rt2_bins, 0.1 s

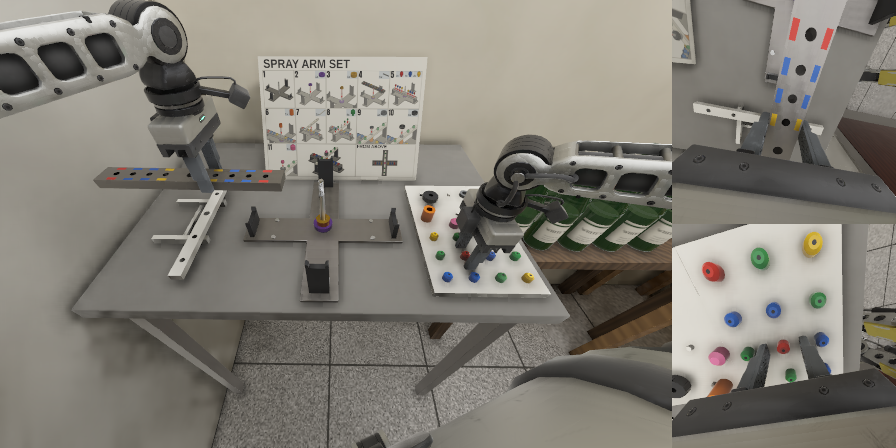R 312 -375 15, 0 0 -100, -94 35 0, 42. L 543 56 148, -1 1 -100, -93 37 1, 40. Base. Head -20 46. Camera 116 -27 419, 65 -24 -72, -34 -94 0

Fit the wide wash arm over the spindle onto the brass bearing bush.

0 128 128 128 128 128 128 158 125 120 131 128 128 169 185 128 128 128 128 128
